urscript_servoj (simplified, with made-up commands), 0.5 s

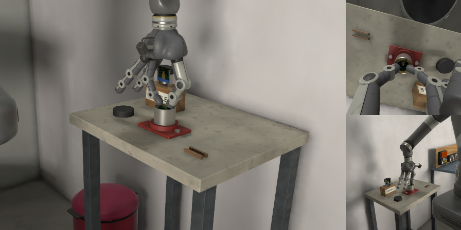R joints 45 28 53 116 -48 59 -99, 531 -15 882, 1 -5 -100, -35 94 -5, 15, tips 0 -21 176, 30 125 157, 0 17 177, -30 117 164. Torso joints 667. Base. Camera -20 -857 1187, 54 78 -33, 83 -55 4
servoj([0.7800, 0.4859, 0.9251, 2.0276, -0.8450, 1.0294, -1.7317])
rq_move(230)
set_thumb([0.000, -0.021, 0.176])
set_index([0.030, 0.125, 0.157])
set_middle([0.000, 0.017, 0.177])
set_ring([-0.030, 0.117, 0.164])
set_torso([0.667])
set_base([0.000, 0.000, 0.0000])

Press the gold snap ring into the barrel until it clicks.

servoj([0.7683, 0.4995, 0.9127, 2.0325, -0.8557, 1.0133, -1.7134])
rq_move(224)
set_middle([0.000, 0.020, 0.179])
set_ring([-0.030, 0.124, 0.158])
set_base([0.000, 0.000, 0.0001])
